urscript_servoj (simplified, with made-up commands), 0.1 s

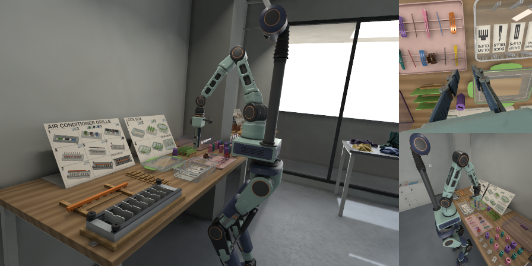R joints 30 23 36 133 -26 30 17, 377 21 886, 1 1 -100, -18 98 1, 36. Torso joints 357. Base. Camera -230 1272 1211, 42 -89 -17, -89 -44 8
servoj([0.5149, 0.4053, 0.6272, 2.3214, -0.4554, 0.5181, 0.2927])
rq_move(188)
set_torso([0.357])
set_base([0.000, 0.000, 0.0000])

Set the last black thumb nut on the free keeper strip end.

servoj([0.6526, 0.4256, 0.5866, 2.2727, -0.4424, 0.5481, 0.1567])
